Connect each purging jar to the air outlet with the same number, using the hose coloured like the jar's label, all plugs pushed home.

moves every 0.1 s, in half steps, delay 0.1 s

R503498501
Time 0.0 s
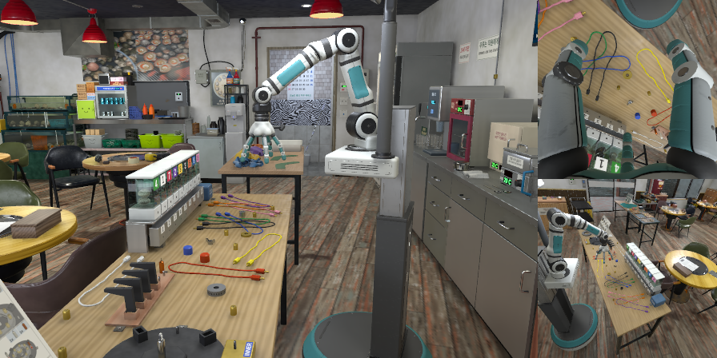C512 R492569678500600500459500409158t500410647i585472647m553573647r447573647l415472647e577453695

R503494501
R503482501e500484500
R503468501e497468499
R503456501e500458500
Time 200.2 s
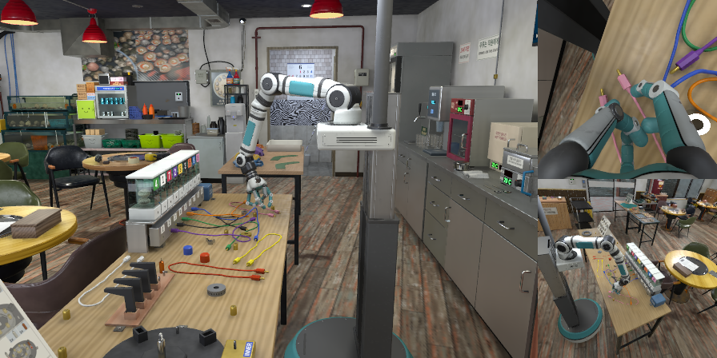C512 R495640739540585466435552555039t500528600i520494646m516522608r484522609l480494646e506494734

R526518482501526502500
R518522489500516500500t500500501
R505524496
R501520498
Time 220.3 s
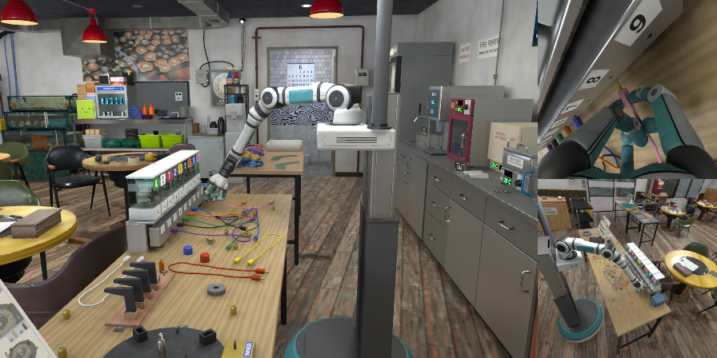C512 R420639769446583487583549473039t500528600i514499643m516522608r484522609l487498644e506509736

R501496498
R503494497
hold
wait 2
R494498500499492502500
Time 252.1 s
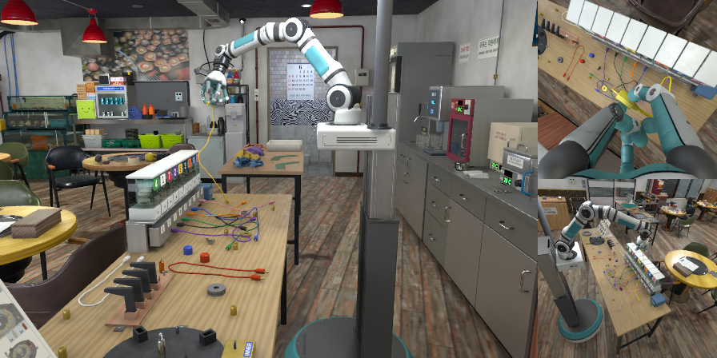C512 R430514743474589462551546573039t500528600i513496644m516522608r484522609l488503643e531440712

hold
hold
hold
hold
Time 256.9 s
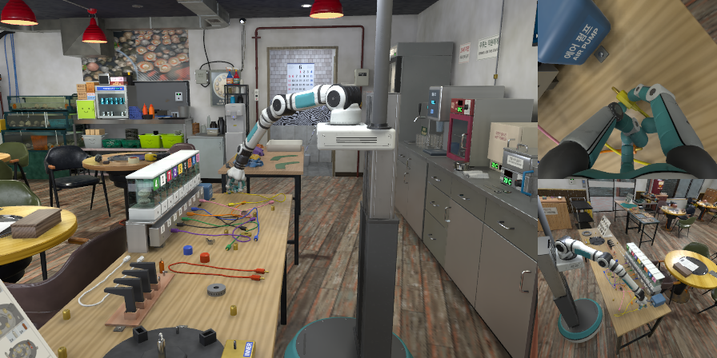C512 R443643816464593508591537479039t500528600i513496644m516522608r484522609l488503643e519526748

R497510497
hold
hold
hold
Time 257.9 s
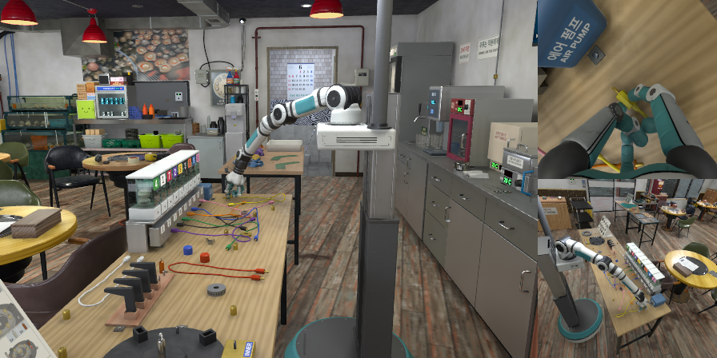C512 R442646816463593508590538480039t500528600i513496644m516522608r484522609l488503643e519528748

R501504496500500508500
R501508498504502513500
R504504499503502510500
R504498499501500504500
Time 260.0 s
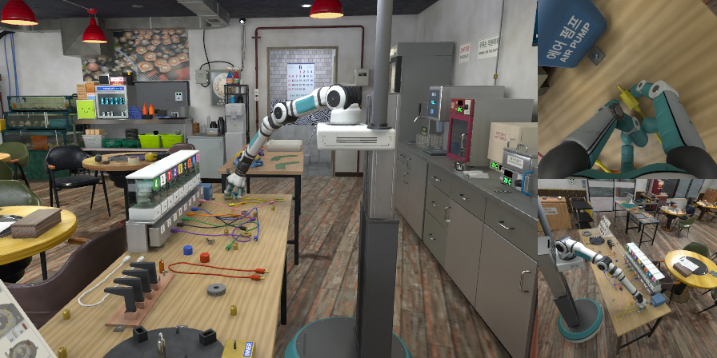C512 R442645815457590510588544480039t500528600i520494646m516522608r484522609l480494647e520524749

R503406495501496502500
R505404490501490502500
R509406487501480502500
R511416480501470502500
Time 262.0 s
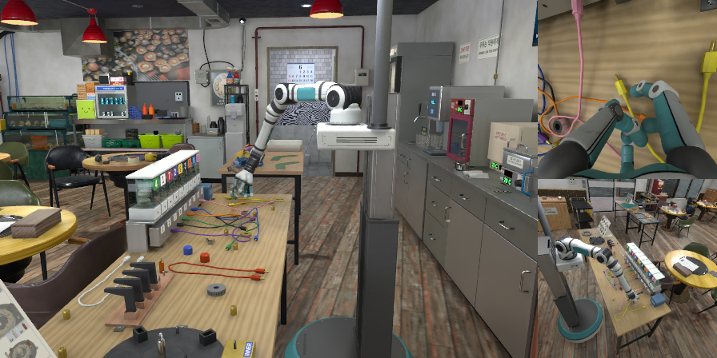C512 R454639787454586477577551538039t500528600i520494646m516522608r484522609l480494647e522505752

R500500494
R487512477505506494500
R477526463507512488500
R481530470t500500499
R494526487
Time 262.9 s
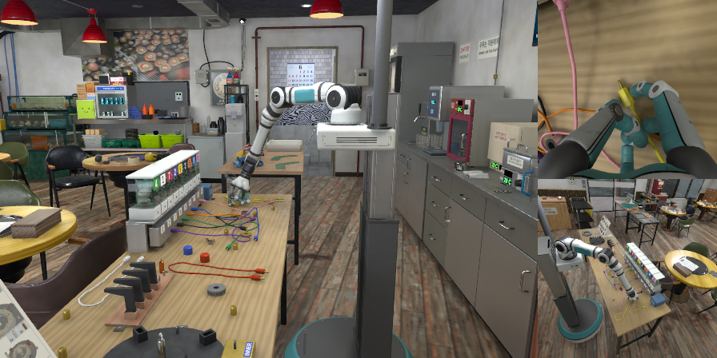C512 R451647782458589482581546535039t500528599i520494646m516522608r484522609l480494647e517509748

Rt500500501
Rt500500502
Ri497501500l503500500
Ri494502497l506501497
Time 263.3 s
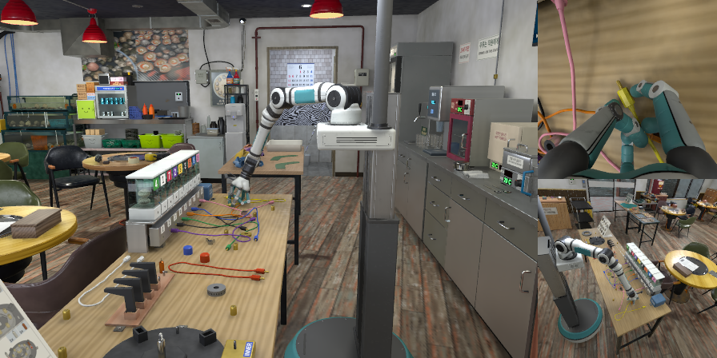C512 R451648782458589482581546535039t500528600i519494646m516522608r484522609l481494647e517510748

Rt500500499i494502497l506502497
Ri494502497l506502497
Ri494502497l506502497
Rt500500499i494502497
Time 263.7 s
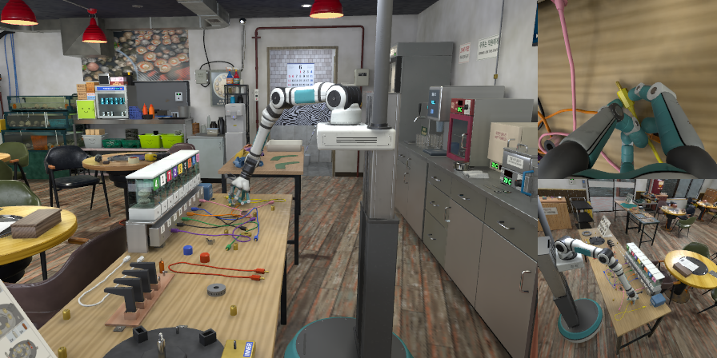C512 R450648782458589482581546535039t500528599i515496644m516522608r484522609l485496644e517510748

Ri495501497
hold
Rt500500501
Rt500500502l506500497
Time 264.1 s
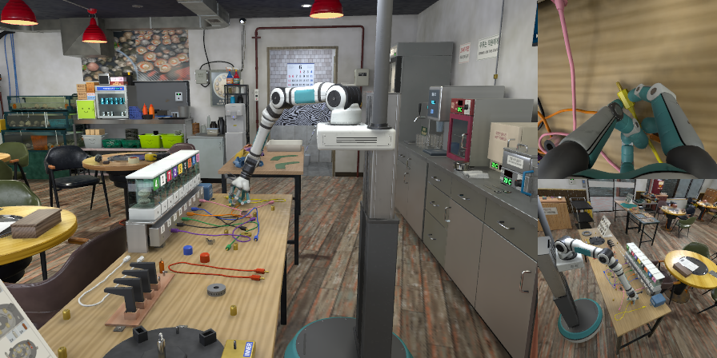C512 R450648782458589482581546535039t500528598i514497643m516522608r484522609l486496644e517510748

Ri496500498
hold
hold
R501504498
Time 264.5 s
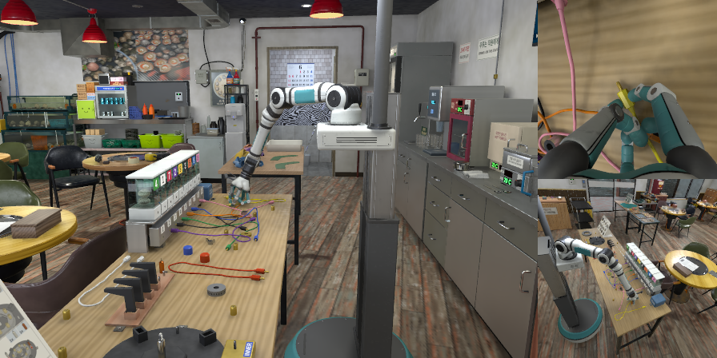C512 R451648782458589482581546535039t500528600i514496643m516522608r484522609l486496644e517510748

R501508498
R501506498
hold
hold
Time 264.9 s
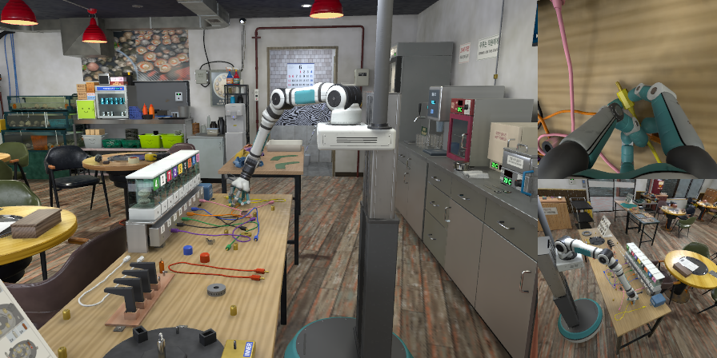C512 R450649782458589482581546535039t500528600i514497643m516522608r484522609l487496644e517511748

Ri486504493l514505493
Ri485504492l515505491
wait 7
R503490497
R503480497
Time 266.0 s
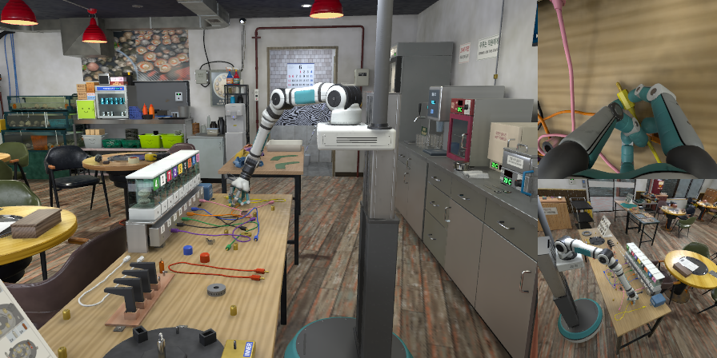C512 R450648782458589482581546535039t500528600i514498643m516522608r484522609l487498643e517510748

R502482499
hold
hold
hold
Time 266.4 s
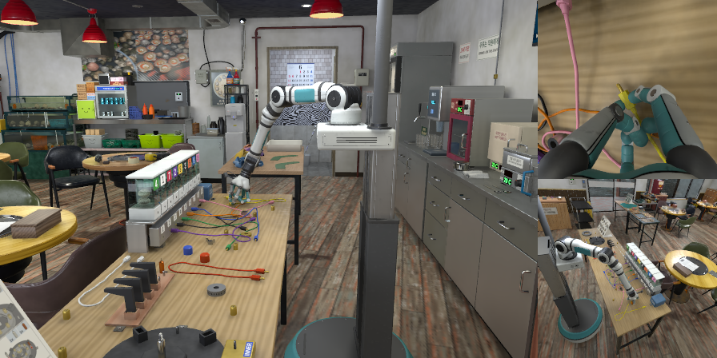C512 R450646782458589482581546535039t500528600i513499643m516522608r484522609l488499643e517508748

R509462502
R512428507500502500500
R500426506500506500500
R484446501500512500500
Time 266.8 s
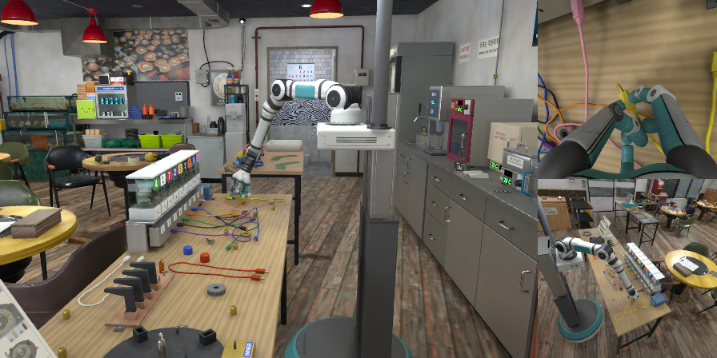C512 R451635783457589483582546534039t500528600i513499643m516522608r484522609l488499643e518498748

R459466501499522498500
R440482503499532498500
R433496505502536499500
R434504509502538499500
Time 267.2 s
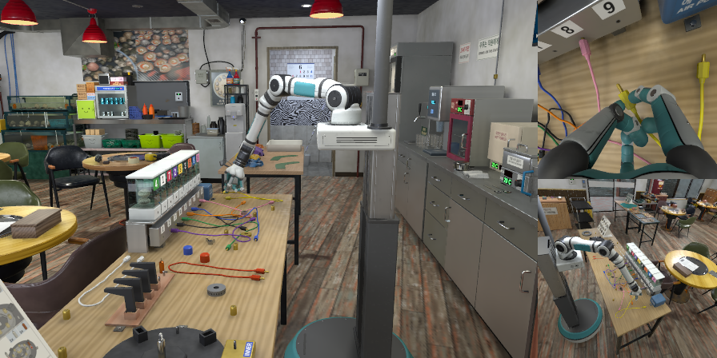C512 R441631784456589491587545518039t500528600i513499643m516522608r484522609l488499643e515495745

R436514508500538500500
R436522508500534500500
R440530507500522500500
R445530505
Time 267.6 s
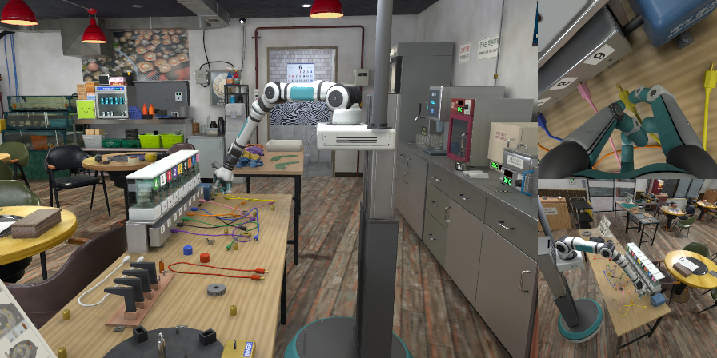C512 R427635787456590502589544495039t500528600i513499643m516522608r484522609l488499643e509504740

R468518503
R492504500502502501500
hold
hold
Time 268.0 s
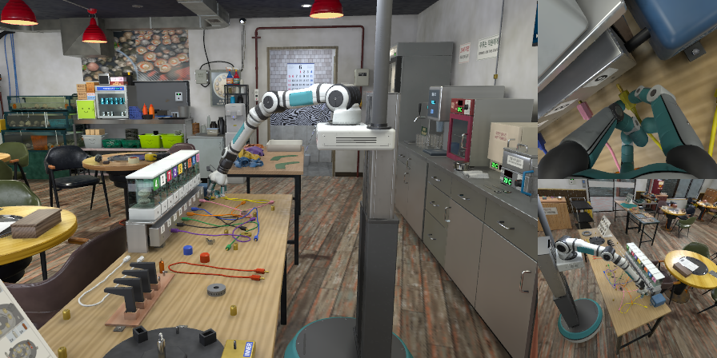C512 R421639788456590504589544493039t500528600i513499643m516522608r484522609l488499643e507514738

hold
R518510497
R534524494499502498500
R536528496
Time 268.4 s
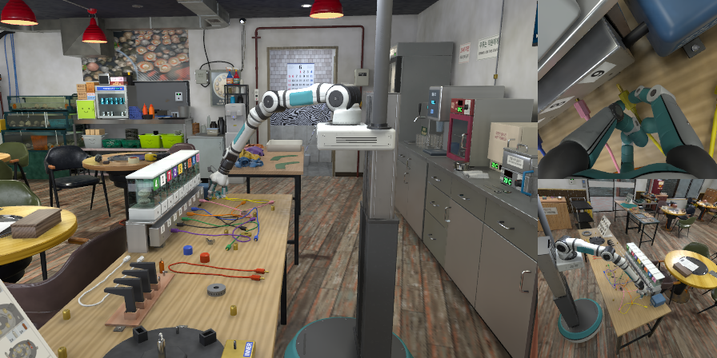C512 R423641787456590504589544493039t500528600i513499643m516522608r484522609l488499643e507513738

R528526496500500500500
R518522497
R507514496
R503506497
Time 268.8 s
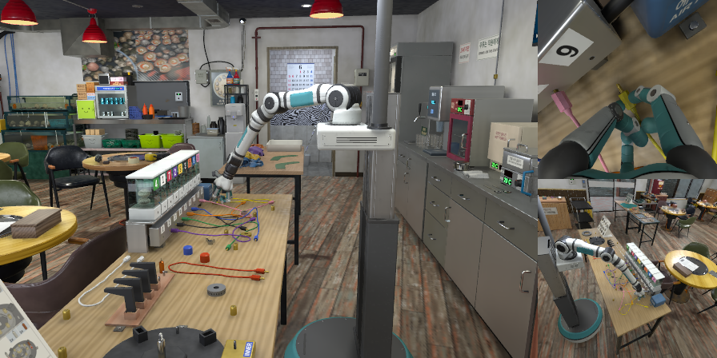C512 R428647787456590504589544492039t500528600i513499643m516522608r484522609l488499643e509516739

hold
hold
Ri504498499l497498498
Ri509497500l491497500
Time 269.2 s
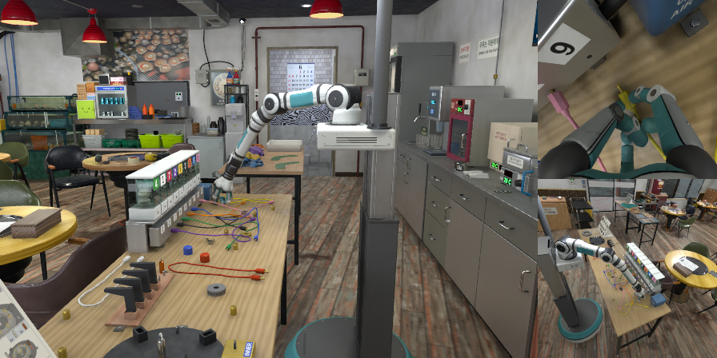C512 R428647787456590504589544492039t500528600i513499643m516522608r484522609l488499643e509516739

Rl491497500
Ri509497499l491497499
Ri504497502l495497502
Ri500498503l499498504
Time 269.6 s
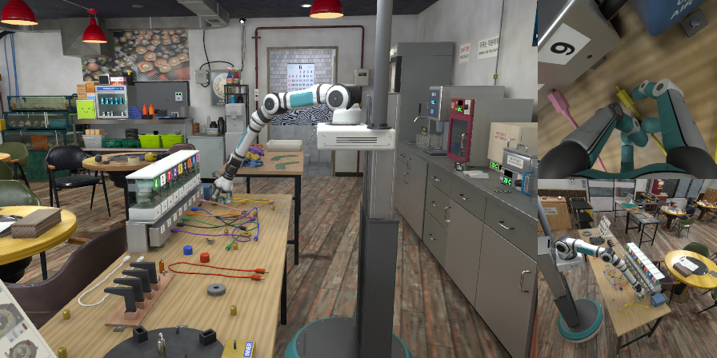C512 R428647787456590504589544492039t500528600i522496642m516522608r484522609l479496641e509516739

Ri496499502l504499502
Ri497500502l503500502
Rl502500502
hold
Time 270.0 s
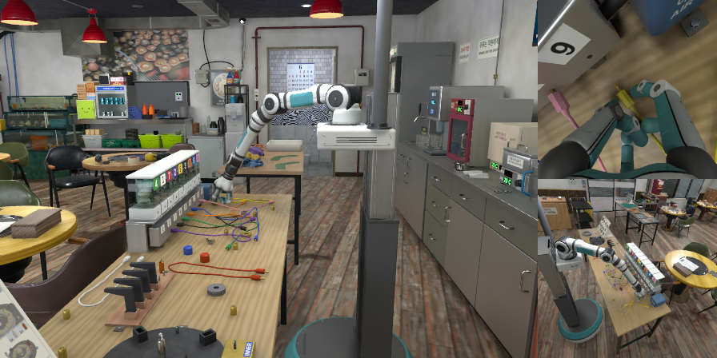C512 R428647787456590504589544492039t500528600i520494645m516522608r484522609l480494645e509516739

Ri499500501
Rl501500500
R501500498499498502500
R505504496498490509500
R508510498501484516500
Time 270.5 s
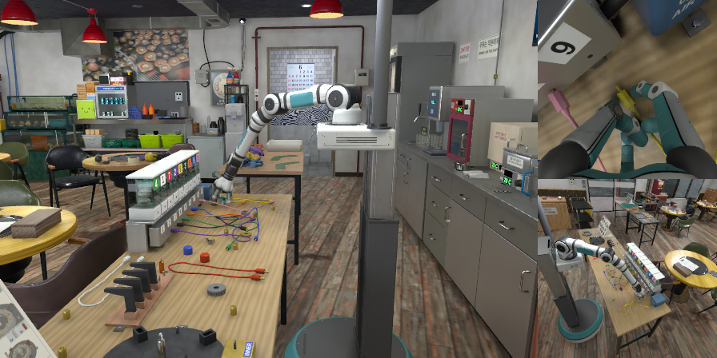C512 R428648786454589502588546495039t500528600i519494647m516522608r484522609l480494647e509517740

R506506500502488514500
hold
Ri501500500
Ri502500500
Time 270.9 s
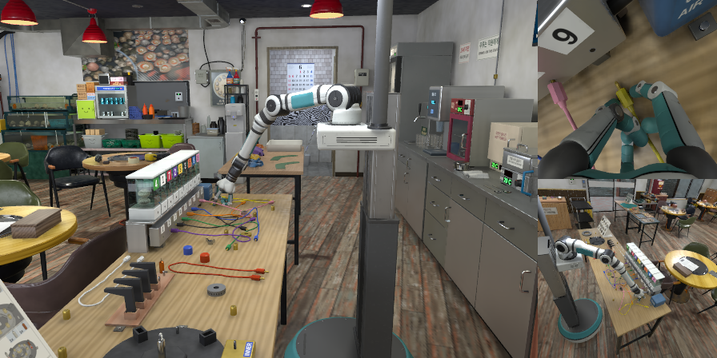C512 R428648787448586500586552500039t500528600i519494646m516522608r484522609l481493647e511518741

Rt500500499i503500501l501502500
R503498497
R503494497i503500501
hold
Rt500500501i499500500l499500500
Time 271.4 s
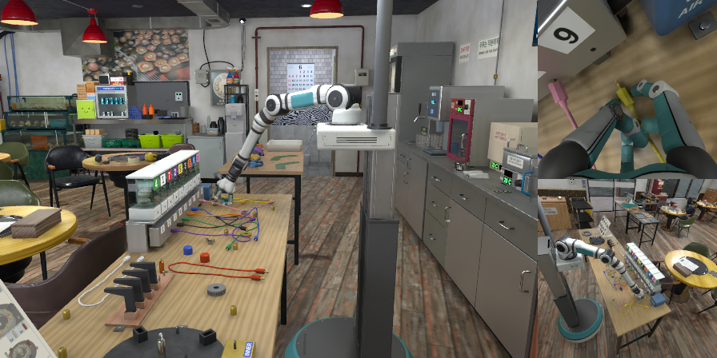C512 R428648787448586500586552500039t500528599i521494647m516522608r484522609l481495647e511518742

hold
Rt500499499l499499500
Rt500499499i497501500l503500500
Ri494502497l506501497
Rt500500499i494502497l506501497
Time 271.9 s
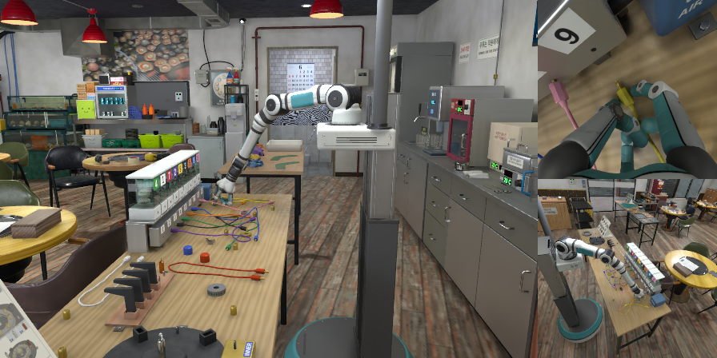C512 R428648786448586500586552500038t500527599i520494647m516522608r484522609l481494647e511517742

Ri494502497l506502497
Rt500501500i494502497l506502497
Ri494501497l506502497
Rt500500502l506501497
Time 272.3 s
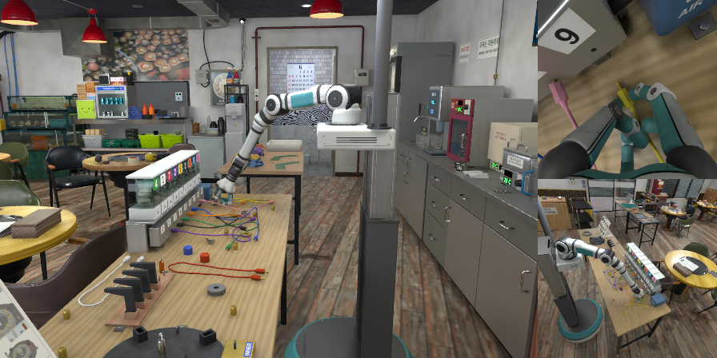C512 R428648786448586500586552500039t500528598i515496645m516522608r484522609l486496644e511517742

Rl505500497
Rt500500501
Rt500500498
Rt500500499
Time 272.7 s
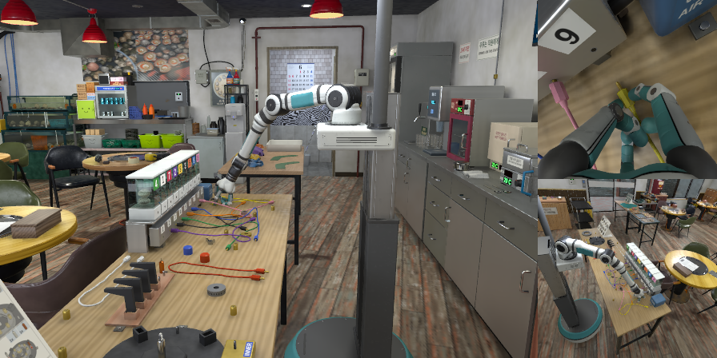C512 R428648786448586500586552500039t500528600i515496645m516522608r484522609l486496644e511517742

hold
hold
R502502499t500500501
R502508499
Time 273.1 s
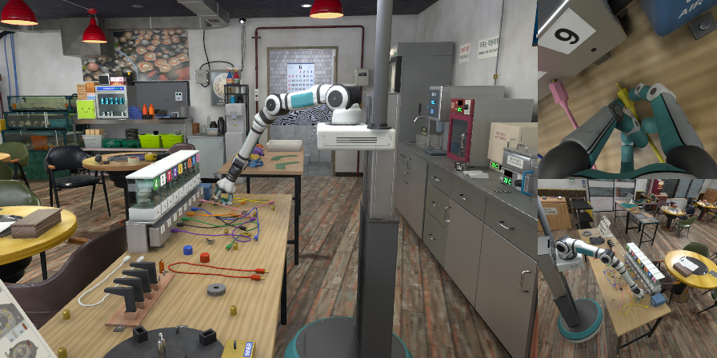C512 R428648787448586500586552500039t500528599i515496645m516522608r484522609l486496644e511517742

hold
R501504498
R501504498
hold
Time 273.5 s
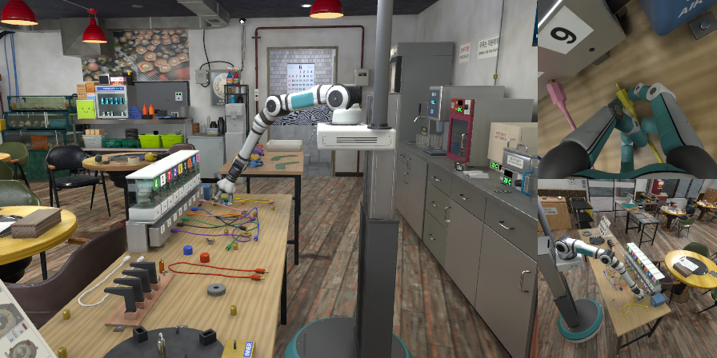C512 R428649787448585500585552500039t500528600i514495644m516522608r484522609l486496644e511519741

Ri491503499l509503499
Ri484505491l515505491
hold
Rl516503490
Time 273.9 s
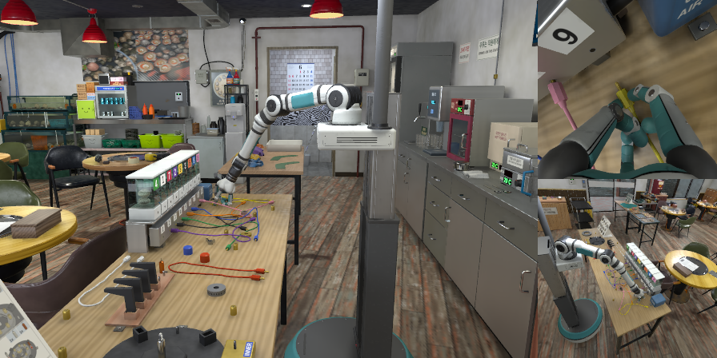C512 R428648787448585500585552500039t500528600i513496645m516522608r484522609l486497645e511518742

hold
Ri486503491
Rl515502491
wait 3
R503492497
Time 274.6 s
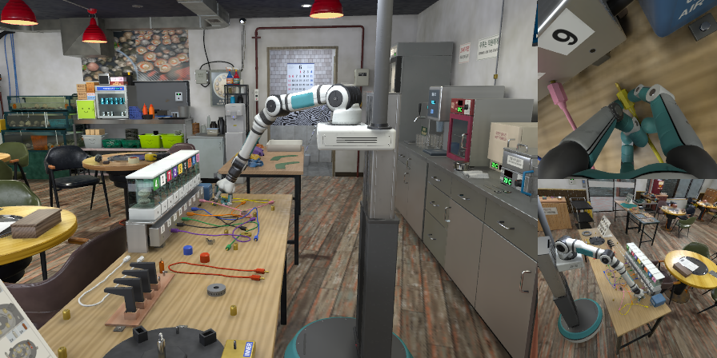C512 R428649787448585500585552500039t500528600i513497644m516522608r484522609l487497644e511519741

R503482497
R502482499
hold
hold
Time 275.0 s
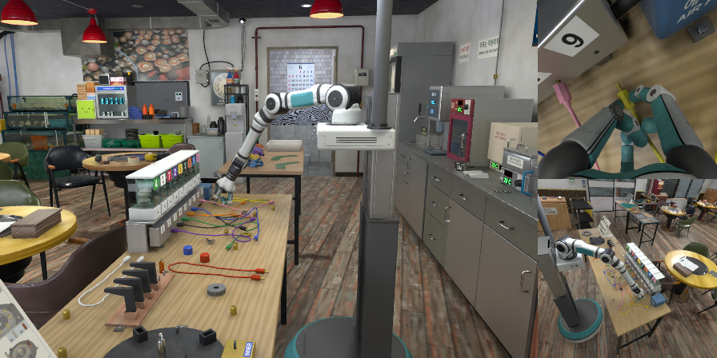C512 R428646787448586500586552500039t500528600i513498644m516522608r484522609l487498644e511516742

hold
R498484499501508502500
R491470498501516504500
R484466501
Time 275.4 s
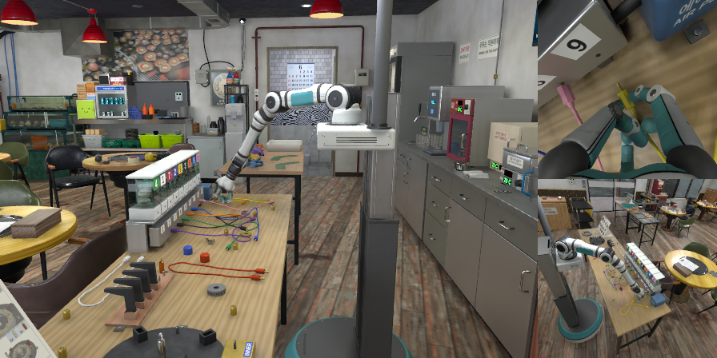C512 R428644787448585502585553497039t500528600i513498644m516522608r484522609l487498644e510514741

R478472502500504500500
R474480503
R476488503
R485492500
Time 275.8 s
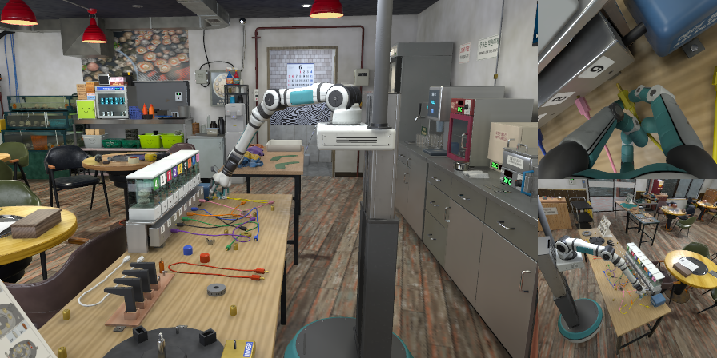C512 R422639788447585504585553494039t500528600i513498644m516522608r484522609l487498644e509512740

R498496499501500502500
R503498497
hold
hold
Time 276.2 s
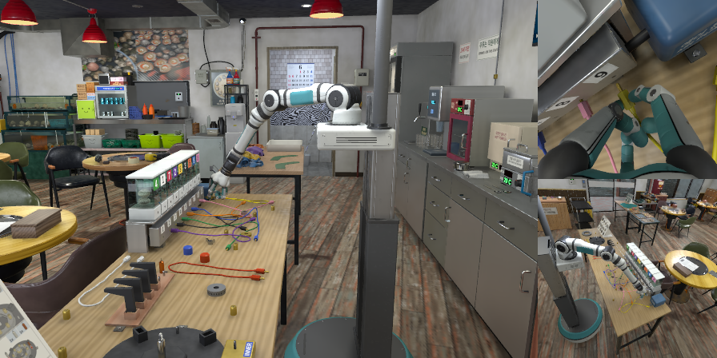C512 R421639788447585504584553494039t500528600i513498644m516522608r484522609l487498644e509512739

R494498500499500498500
R487498499499502496500
R489498499
R492496500
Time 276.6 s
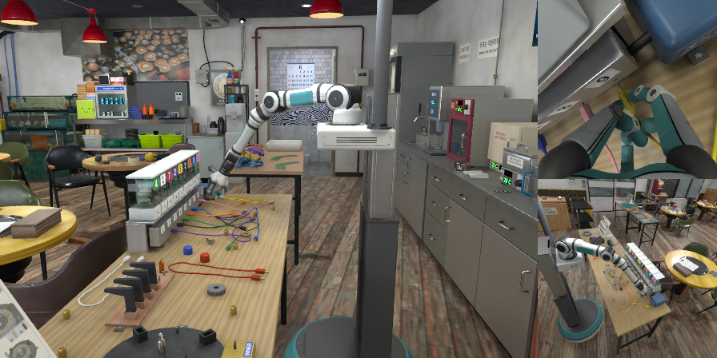C512 R419639788448586504585552493039t500528600i513498644m516522608r484522609l487498644e508514739

R494496500500500500500
R494498500
R494498500
R496498499
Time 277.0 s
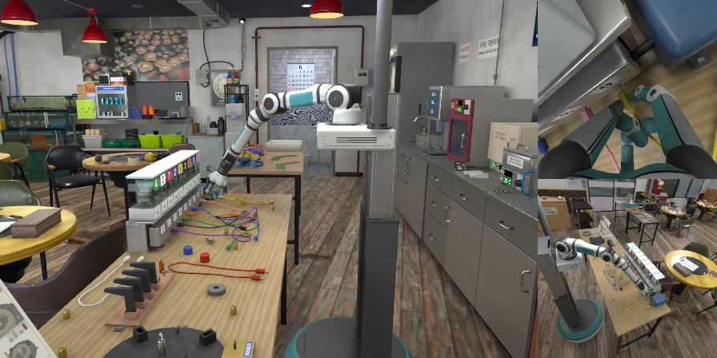C512 R417639788449586504585551493039t500528600i513499644m516522608r484522609l487499643e508516738

R496496499
R493496498
R493496498
R493498498
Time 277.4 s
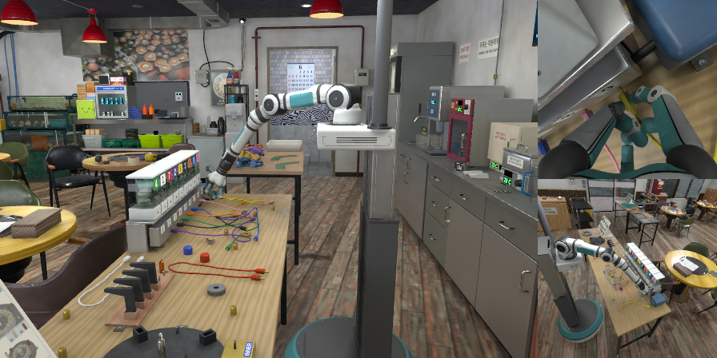C512 R416639788449586504585551492039t500528600i514501643m516522608r484522609l487501643e508517738

hold
hold
R498496499
hold
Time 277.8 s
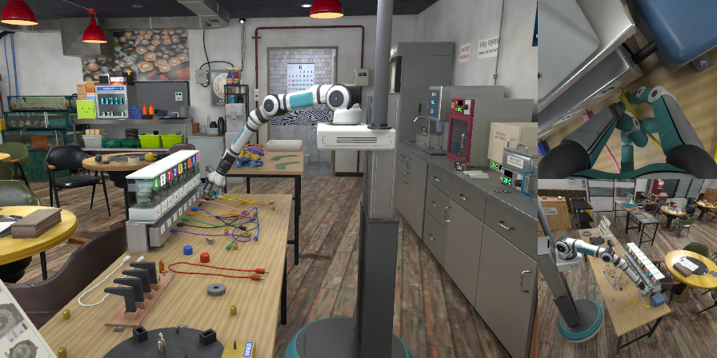C512 R416639788449586504585551493039t500528600i514502643m516522608r484522609l487502642e508518738

hold
R493496498
R491494498
R489494499
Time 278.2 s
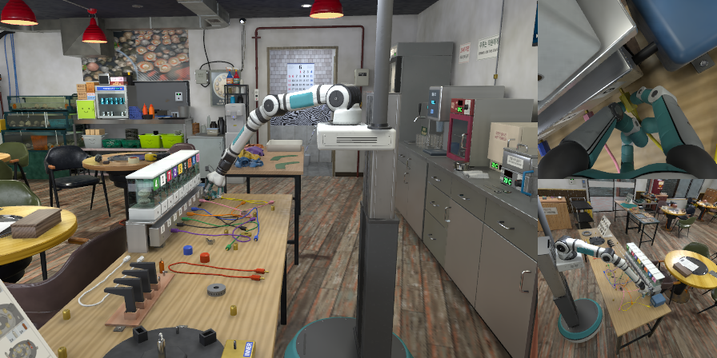C512 R416639788449586504585551492039t500528600i514502643m516522608r484522609l487502642e507518738

R489496499
R487498498
R489498497
hold
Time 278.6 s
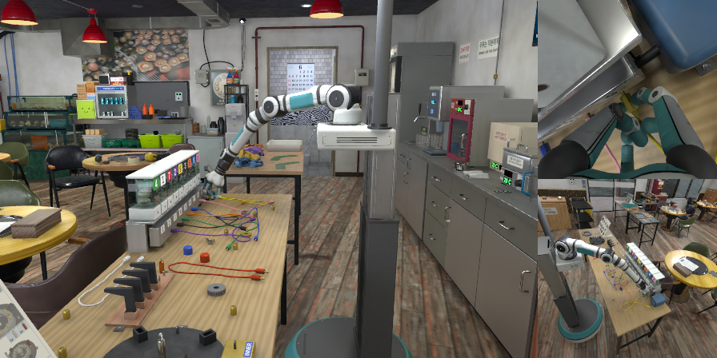C512 R414639788449586504586551492039t500528600i514504643m516522608r484522609l487503642e507519737

hold
hold
Ri508496500l492496500
Ri508495500l492495500
Ri508494500l492494500
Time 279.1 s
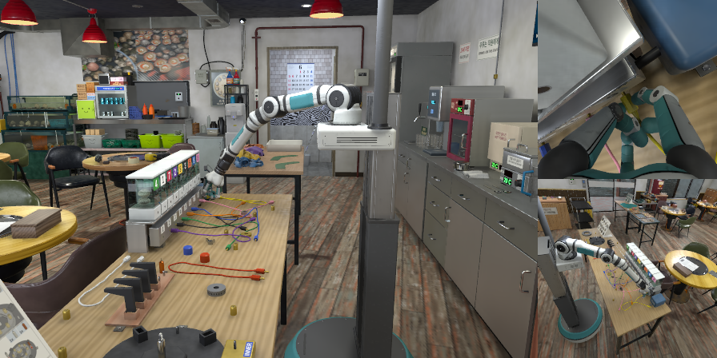C512 R413639788449586504585552493039t500528600i518501642m516522608r484522609l484501641e507520737

Ri509494500l491495500
Ri503496502l496496503
Ri499497503l501497504
R502496499i495499502l505498502
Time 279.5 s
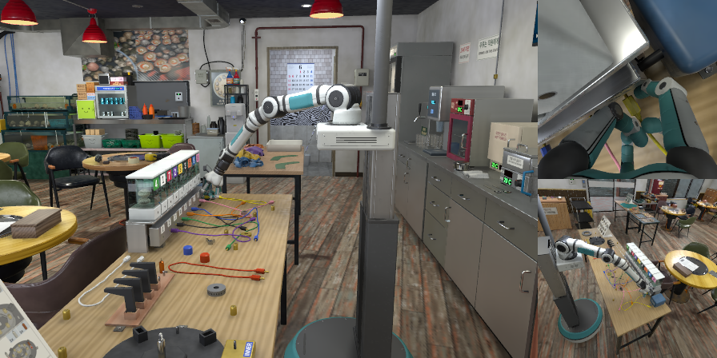C512 R413639788449586504585552493039t500528600i524495644m516522608r484522609l477495644e507520737

Ri496499502l503499502
Ri496498502l502499502
Ri498498502l501498503
Ri498497502
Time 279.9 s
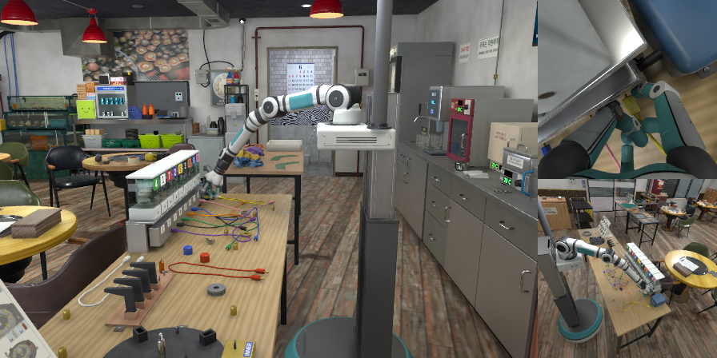C512 R413639788449586504585552493039t500528600i520495646m516522608r484522609l480495646e507520737

Ri499496502l501497503
R503494497l500496502
R518472497i501495500l499495501
R538444495i502495498l498495498
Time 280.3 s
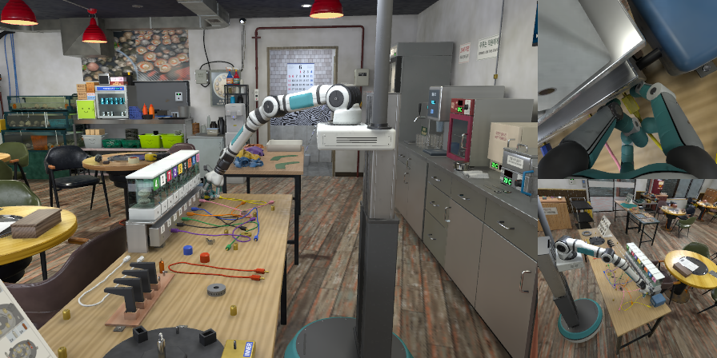C512 R414638788449586504585551492039t500528600i518493648m516522608r484522609l482493648e507519737

R555424495i502500498l499500498
R565420494i501503499l499503499
R567420493l500503500
R562424492
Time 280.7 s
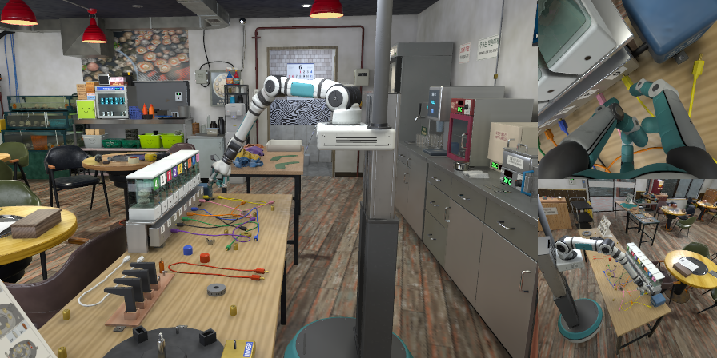C512 R425622788448585504585552493039t500528600i520492646m516522608r484522609l480492647e510496739

R556434492
R546448493
R528470496
hold
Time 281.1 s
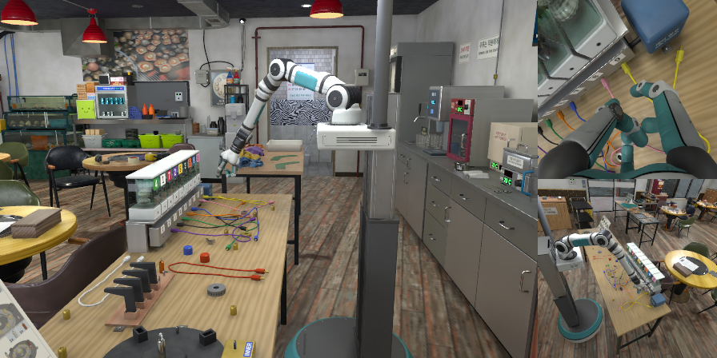C512 R436609787448585504585552493039t500528600i520493646m516522608r484522609l481493647e516477739

hold
hold
R501496498
hold
